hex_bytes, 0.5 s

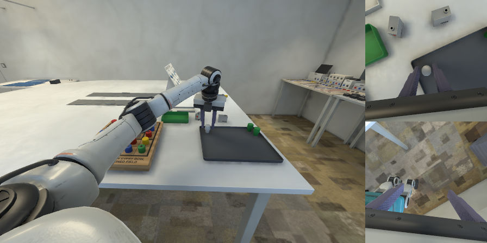R 422 102 -146, 0 100 0, 71 0 -70, 128. L 127 334 592, 8 97 25, 95 0 -32, 38. Base. Head 45 28. Camera 377, 0 46 89, 100 0 0

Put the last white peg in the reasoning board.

8008008008008008000008058067F5800800800DE2800800800800800
